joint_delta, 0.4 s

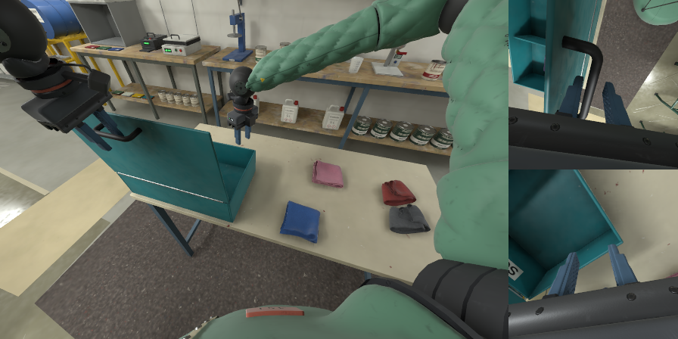R joints 118 34 -124 113 -75 63 32, 698 -91 212, 2 5 -100, 61 -79 -3, 42. L joints 105 64 -81 137 104 -93 -45, 521 233 386, 14 -8 -99, -86 48 -17, 29. Torso joints 685. Base. Head -12 46. Camera 135 -16 627, 68 -14 -72, -21 -98 0

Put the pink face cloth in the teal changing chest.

R499616489552458518539500 L499500499500499500500500 T501 B500500500 E500500
